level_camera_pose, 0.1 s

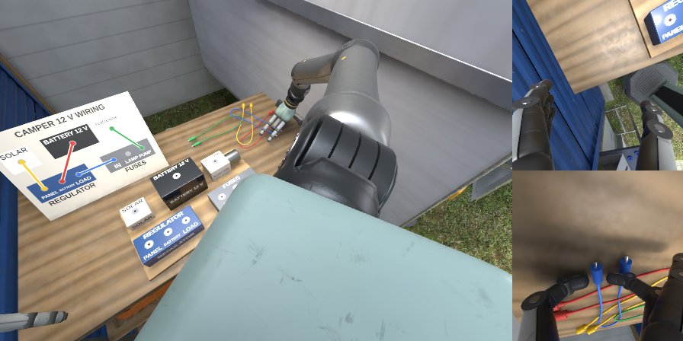R 98 675 737, -31 95 2, -60 -18 -78, 22, tips 0 -21 128, 23 103 129, 0 19 131, -23 103 129. L -441 459 -1, -15 99 7, 98 15 11, 126, tips 0 76 145, 23 -74 147, 0 -74 147, -23 -74 147. Base. Head -63 54. Camera 679, 0 81 59, 100 0 0
R524669434469595502440482422022t500500500i500500500m500500500r500500500 L390615250485599507598515511126t500500500i500500500m500500500r500500500 B500500500 E500500

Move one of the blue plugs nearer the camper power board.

R524670434469595502440482422023t500500501
